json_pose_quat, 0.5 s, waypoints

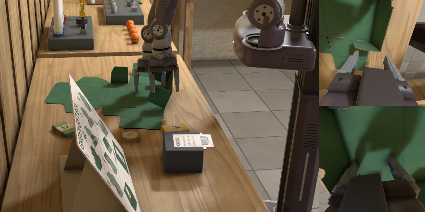R 459 -21 817, -2 16 -99, 99 11 0, 92. L 377 131 893, -10 -2 -100, -99 -11 10, 75. Base. Camera 158 1745 1568, 13 -90 -42, -99 -16 2
{"right": {"position": [0.459, -0.021, 0.817], "rotation": [0.059, -0.664, -0.744, -0.053], "gripper": 0.092}, "left": {"position": [0.377, 0.131, 0.893], "rotation": [0.039, 0.744, -0.666, -0.030], "gripper": 0.075}, "base": [0.000, 0.000, 0.000]}

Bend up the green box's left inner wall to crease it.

{"right": {"position": [0.459, -0.021, 0.805], "rotation": [0.062, -0.670, -0.738, -0.055]}, "left": {"position": [0.414, 0.193, 0.904], "rotation": [0.043, 0.939, -0.342, -0.024], "gripper": 0.084}}
